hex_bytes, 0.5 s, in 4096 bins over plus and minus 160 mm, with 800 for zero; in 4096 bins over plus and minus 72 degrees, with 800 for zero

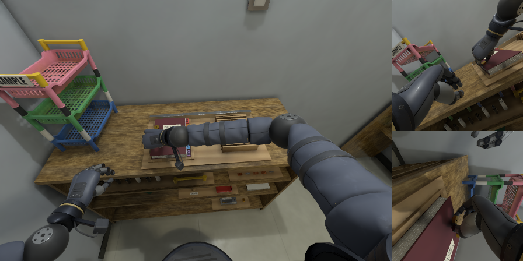R -180 553 429, -16 72 68, -97 0 -22, 9, tips 14 29 124, 16 62 125, 6 44 71, -10 40 63, -21 39 57. L -292 510 241, 7 82 57, 7 56 -82, 8, tips 15 -35 124, 21 -58 126, 4 -58 125, -12 -59 122, -28 -61 109. Base. Head -8 48. Camera 611, 0 75 66, 100 0 0

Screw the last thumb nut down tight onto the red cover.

80780C80589B7FE8A6FFF80480E7F77FE7EC7FA8018027BF80280A7C47F58117D3800800800800800800EA5800800800800800800800800800800800800800800800800800800800800
